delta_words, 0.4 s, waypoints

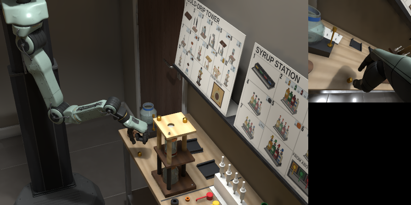R -92 1427 1876, 0 100 0, 100 0 -4, 19, tips 19 30 149, 20 83 150, 8 53 89, -13 49 80. Base. Camera 1520, -1 54 84, 100 1 0

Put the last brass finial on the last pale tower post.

R right 2 down 70 near 1 tipaway 0 open 1t499500500i500500500m500500500r500500500 B500500500
